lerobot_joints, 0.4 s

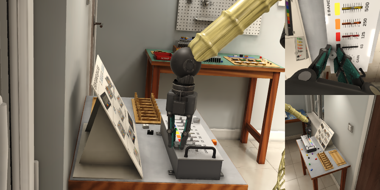R joints 125 -12 -32 97 49 -45 114, 765 -391 80, 1 0 -100, -27 96 0, 21. Torso joints 602. Camera 1751 52 517, -83 -48 -28, -52 85 7
{"j1.pos": 124.7, "j2.pos": -11.7, "j3.pos": -32.2, "j4.pos": 97.3, "j5.pos": 49.2, "j6.pos": -45.5, "j7.pos": 114.5, "grip.pos": 18, "t1.pos": 602.3}

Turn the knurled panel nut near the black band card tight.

{"j1.pos": 123.8, "j2.pos": -12.9, "j3.pos": -33.9, "j4.pos": 97.4, "j5.pos": 50.6, "j6.pos": -46.6, "j7.pos": 127.4, "grip.pos": 0, "t1.pos": 602.5}
